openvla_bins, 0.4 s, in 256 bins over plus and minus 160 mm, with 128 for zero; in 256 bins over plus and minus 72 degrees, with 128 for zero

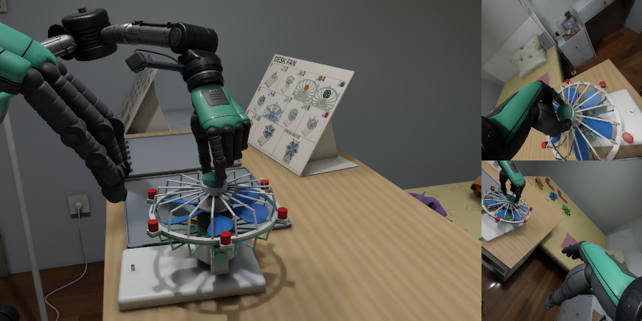R -150 19 299, 1 94 34, 92 -14 37, 96, tips 15 -12 123, 21 106 124, 4 106 125, -13 107 122, -28 104 102. L -43 21 698, 0 94 34, -45 -31 84, 20, tips 15 -22 125, 15 -71 126, 7 -44 67, -10 -41 60, -22 -40 54. Base. Camera 442, -1 -94 -34

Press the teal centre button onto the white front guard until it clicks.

128 128 128 128 128 128 255 128 128 128 128 128 128 128 128 128 128 128 128 128 128 128 128 130 129 128 128 128 13 129 125 127 128 130 127 128 128 126 128 127 127 128 127 128 128 128 128
